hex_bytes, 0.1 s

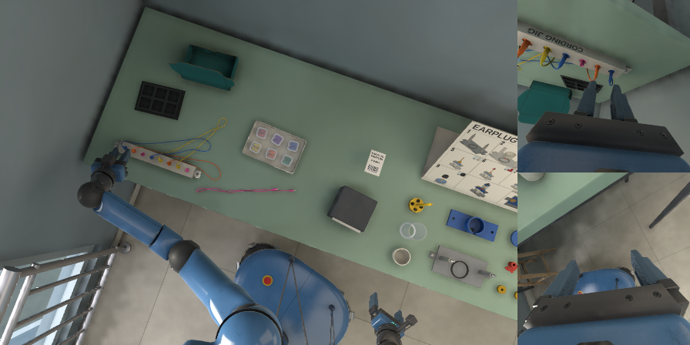R 434 1479 -308, 22 87 44, 80 10 -59, 94. L -443 1364 199, 12 76 64, -99 4 13, 28. Base. Camera 2245, 0 99 10, 100 0 0

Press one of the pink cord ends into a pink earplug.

8008008008008008000007DD7027A583882C6E7AF6800800800
